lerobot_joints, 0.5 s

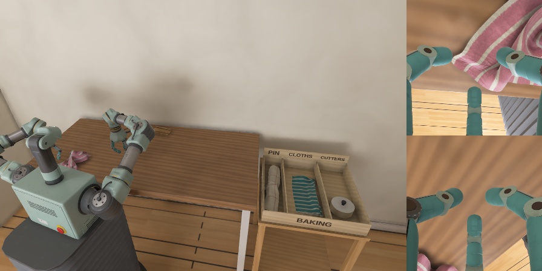R joints 112 1 -101 80 -103 101 31, 499 69 969, 9 -2 -100, -97 -25 -8, 29, tips 0 -23 146, 19 11 147, -19 11 147. L joints 114 90 -103 118 -128 125 -58, 328 481 912, 0 0 -100, 74 -68 0, 54, tips 0 35 146, 30 -17 146, -31 -17 147. Torso joints 266. Base. Camera -457 -853 1880, 77 32 -55, 38 -93 -2
{"right_j1.pos": 112.3, "right_j2.pos": 0.7, "right_j3.pos": -101.2, "right_j4.pos": 80.2, "right_j5.pos": -102.6, "right_j6.pos": 100.9, "right_j7.pos": 31.2, "right_grip.pos": 20, "right_thumb_x.pos": 0.0, "right_thumb_y.pos": -22.5, "right_thumb_z.pos": 146.4, "right_index_x.pos": 19.4, "right_index_y.pos": 11.1, "right_index_z.pos": 146.5, "right_middle_x.pos": -19.2, "right_middle_y.pos": 11.5, "right_middle_z.pos": 146.5, "left_j1.pos": 114.4, "left_j2.pos": 89.9, "left_j3.pos": -102.5, "left_j4.pos": 117.8, "left_j5.pos": -128.3, "left_j6.pos": 124.9, "left_j7.pos": -58.1, "left_grip.pos": 38, "left_thumb_x.pos": 0.0, "left_thumb_y.pos": 34.8, "left_thumb_z.pos": 146.4, "left_index_x.pos": 30.2, "left_index_y.pos": -17.2, "left_index_z.pos": 146.4, "left_middle_x.pos": -30.6, "left_middle_y.pos": -17.4, "left_middle_z.pos": 146.6, "t1.pos": 266.0, "forward.pos": 0.0, "left.pos": 0.0, "turn_left.pos": 0.0}

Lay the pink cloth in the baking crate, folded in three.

{"right_j1.pos": 112.3, "right_j2.pos": 0.7, "right_j3.pos": -101.2, "right_j4.pos": 80.2, "right_j5.pos": -102.6, "right_j6.pos": 100.9, "right_j7.pos": 31.2, "right_grip.pos": 20, "right_thumb_x.pos": 0.0, "right_thumb_y.pos": -23.3, "right_thumb_z.pos": 146.7, "right_index_x.pos": 19.2, "right_index_y.pos": 11.1, "right_index_z.pos": 146.6, "right_middle_x.pos": -19.4, "right_middle_y.pos": 11.6, "right_middle_z.pos": 146.6, "left_j1.pos": 112.1, "left_j2.pos": 90.6, "left_j3.pos": -103.2, "left_j4.pos": 116.6, "left_j5.pos": -127.9, "left_j6.pos": 120.8, "left_j7.pos": -70.5, "left_grip.pos": 38, "left_thumb_x.pos": 0.0, "left_thumb_y.pos": 35.2, "left_thumb_z.pos": 146.4, "left_index_x.pos": 30.6, "left_index_y.pos": -17.2, "left_index_z.pos": 146.3, "left_middle_x.pos": -30.4, "left_middle_y.pos": -17.1, "left_middle_z.pos": 146.6, "t1.pos": 266.0, "forward.pos": -0.1, "left.pos": 0.0, "turn_left.pos": 0.0}
